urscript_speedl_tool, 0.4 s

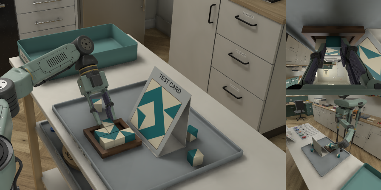R -94 768 1071, 36 71 -61, 86 0 52, 34. Base. Camera 828, 2 53 85, 100 -4 0

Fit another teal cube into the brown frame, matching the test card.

speedl(in_tool([0.006, -0.001, 0.004, 0.01, 0.00, 0.01]), a=5)
rq_move(255)
set_base([0.000, 0.000, 0.000])
